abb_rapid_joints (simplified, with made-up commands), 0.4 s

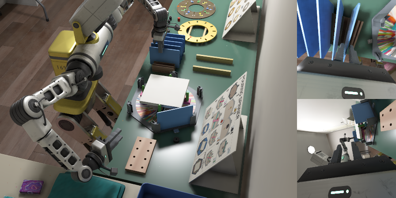R joints 21 116 -73 106 -155 -85 -52, 268 -372 191, 39 92 0, 0 0 -100, 30. L joints 111 78 -108 133 96 -90 51, 309 285 118, 0 0 -100, -7 -100 0, 16. Torso joints 349. Base. Camera 611 -1177 1227, -18 69 -70, 98 21 -5
T_ROB_R: MoveAbsJ [21.3,116.3,-73.3,106.1,-154.5,-85.2,-51.8], v10, fine, tool0;
T_ROB_R: g_MoveTo 30.0;
T_ROB_L: MoveAbsJ [111.5,77.7,-107.6,133.5,95.6,-89.7,51.1], v10, fine, tool0;
T_ROB_L: g_MoveTo 16.0;
Set_torso [349.4];
Set_base [0.0,0.0,0.0];

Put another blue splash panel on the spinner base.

T_ROB_L: MoveAbsJ [111.7,77.7,-107.5,133.5,95.8,-89.9,51.1], v10, fine, tool0;
T_ROB_L: g_MoveTo 0.0;
Set_base [0.1,-0.1,0.0];
